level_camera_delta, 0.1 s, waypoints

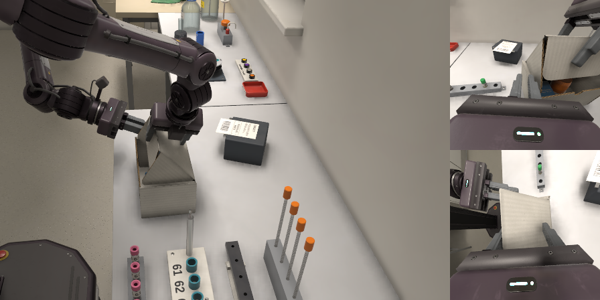R -98 624 856, -29 86 41, 95 22 22, 73. L -153 664 943, 95 30 -3, -3 0 -100, 12. Base. Camera 776, 4 60 79, 100 -7 0

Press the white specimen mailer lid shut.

R499504499501500496499 L499503501501498501501 B501500500
